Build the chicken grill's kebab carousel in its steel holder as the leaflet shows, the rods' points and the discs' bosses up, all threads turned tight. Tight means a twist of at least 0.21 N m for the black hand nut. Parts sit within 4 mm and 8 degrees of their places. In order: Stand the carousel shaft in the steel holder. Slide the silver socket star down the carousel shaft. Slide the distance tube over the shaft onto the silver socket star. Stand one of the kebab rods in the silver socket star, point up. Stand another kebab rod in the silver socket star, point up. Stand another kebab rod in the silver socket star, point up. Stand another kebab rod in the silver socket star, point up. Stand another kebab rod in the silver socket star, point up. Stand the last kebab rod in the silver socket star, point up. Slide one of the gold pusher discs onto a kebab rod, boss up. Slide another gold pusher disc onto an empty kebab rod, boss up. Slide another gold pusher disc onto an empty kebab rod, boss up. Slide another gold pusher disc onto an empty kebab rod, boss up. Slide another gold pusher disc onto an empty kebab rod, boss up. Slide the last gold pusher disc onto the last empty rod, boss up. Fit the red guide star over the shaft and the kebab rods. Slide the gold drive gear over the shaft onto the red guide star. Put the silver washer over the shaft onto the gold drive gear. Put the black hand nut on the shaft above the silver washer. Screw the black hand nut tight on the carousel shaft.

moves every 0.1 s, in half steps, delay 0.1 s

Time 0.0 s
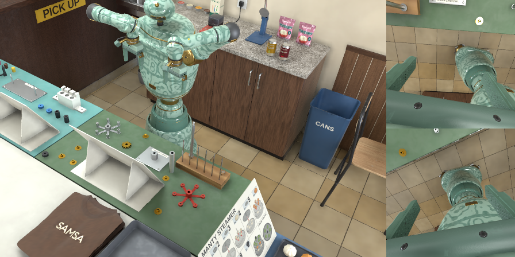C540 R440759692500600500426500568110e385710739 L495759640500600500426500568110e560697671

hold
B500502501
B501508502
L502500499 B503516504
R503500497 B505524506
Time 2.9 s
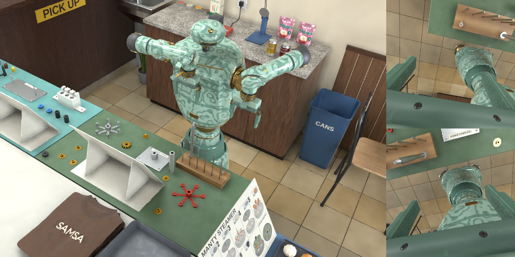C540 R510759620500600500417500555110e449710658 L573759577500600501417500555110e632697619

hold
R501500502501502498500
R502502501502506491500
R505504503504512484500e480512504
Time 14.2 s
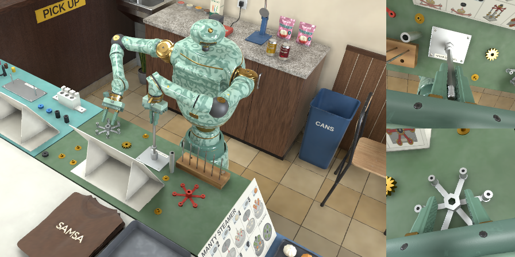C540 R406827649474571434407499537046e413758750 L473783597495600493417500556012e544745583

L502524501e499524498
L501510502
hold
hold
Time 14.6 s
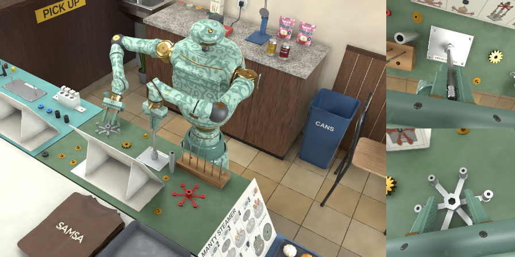C540 R406827649474571434407499537046e413758750 L474789597495600493417500555012e545750582

hold
R497522490498500499500 L502500501500500500522
R495540483496500499496 L502494501
R498538486 L500468500
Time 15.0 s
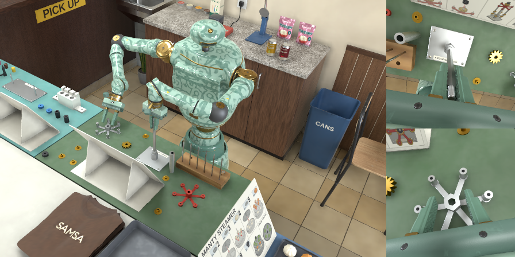C540 R406829648474570434407500537046e413759750 L474789597495600493417500555013e545750582

R501520496 L500436500
R502508501 L502408501
R501502504500500500460 L511396497e503428510
R501500502500500500460 L542418479
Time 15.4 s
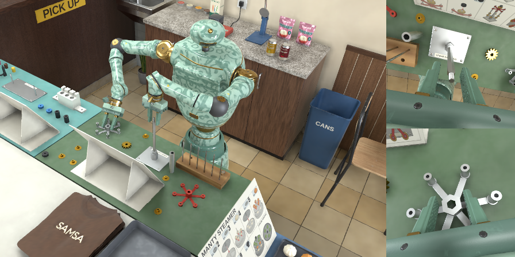C540 R406834646474570433407501536042e412763747 L473780597495600493417500555034e544741583

R500498500500500500490 L574450461
R500498500500500500490 L598480450500500500500
R500498500500500500490 L604498448e602506463
L604512448e601524468
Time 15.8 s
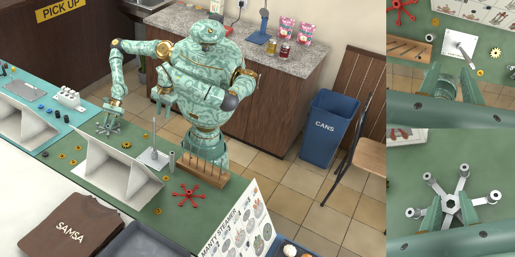C540 R406834646474570433407501536028e412763747 L484765591495600492417500555034e557733579

L604516448
L604518450
L599516456
L565512472
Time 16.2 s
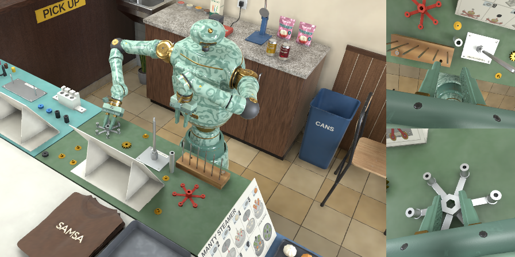C540 R405834646474570433407501536028e412763747 L508768578494600492417500555034e579737573

hold
hold
hold
L502500501
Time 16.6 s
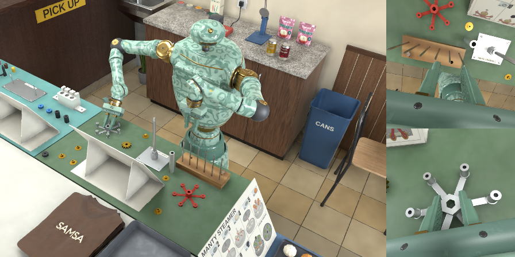C540 R405834646474570433407501536028e412763747 L516769574495600492417500555034e587739572

hold
R502498501
R502496501
hold
hold
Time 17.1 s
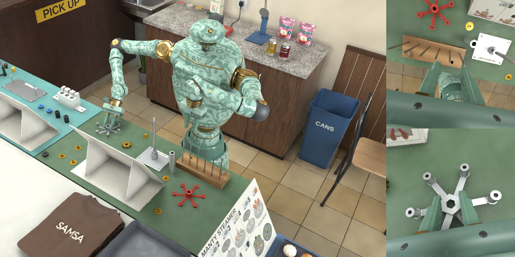C540 R406834646474570433407501536028e412763747 L516770574495600492417500555034e587739572

hold
R507456496500490500500
R514416492500482500500
R523394487500476500500
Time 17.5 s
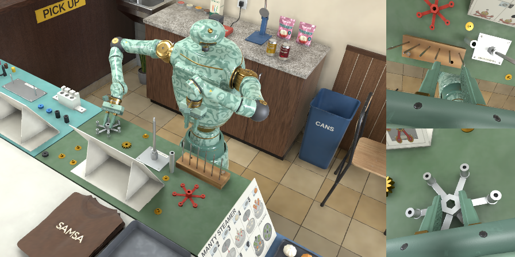C540 R406831646476570432406501534028e412761748 L516770574495600492417500555034e587739572

R528392483500474500500
R533396478500474500500
R539398470499474498500
R545402463498474499500
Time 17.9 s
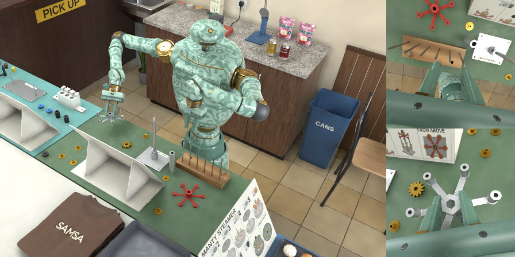C540 R411810643488570430402500517028e413754752 L516770574495600492417500555034e587739572

R551406460498474501500
R556412456500474500500
R559418453500476500500
R564422448500478500500
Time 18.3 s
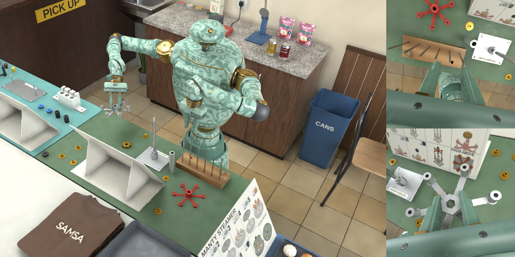C540 R423789634502570429400500497028e411755746 L516770574495600492417500555034e587739572

R567426445500478500500
R569434444498478501500
R572440441498480501500
R574446440500482500500e494488395
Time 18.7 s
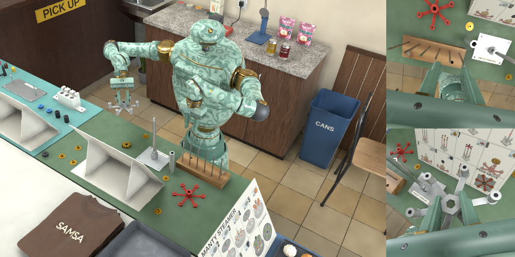C540 R435776623512571430401500483028e406757728 L516770574495600492417500555034e587739572

R577450437499482498500e501480398
R579456437498482499500
R579462437498482501500
R580470439500484500500
